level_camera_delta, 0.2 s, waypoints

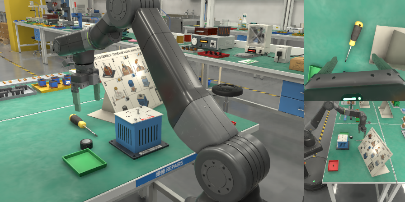R -238 360 1033, 2 100 4, 41 -4 91, 110. Base. Camera 469, 0 32 95, 100 -1 0

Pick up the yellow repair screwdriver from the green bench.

R459525531497527502500 B500500500
